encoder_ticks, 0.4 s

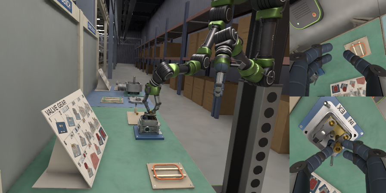R joints -36 26 61 -39 -78 -100, 568 51 156, -2 0 -100, -78 62 1, 18, tips 0 -18 146, 12 17 146, -12 17 146. L joints 22 -13 136 -23 -90 -149, 359 382 320, 0 0 -100, 50 87 0, 20, tips 0 19 145, 12 -18 146, -12 -18 147. Torso joints 838. Base. Camera 756 1094 437, -14 -97 -19, -99 13 6
1638,2341,2741,1605,1160,907,18,0,-18,146,12,17,146,-12,17,146,2299,1902,3600,1782,1027,351,20,0,19,145,12,-18,146,-12,-18,147,838,0,0,2048

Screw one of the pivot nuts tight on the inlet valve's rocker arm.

1654,2282,2824,1670,1318,658,18,0,-18,146,12,17,147,-12,17,146,2299,1903,3598,1782,1028,351,20,0,19,146,12,-18,146,-12,-18,147,838,0,0,2048
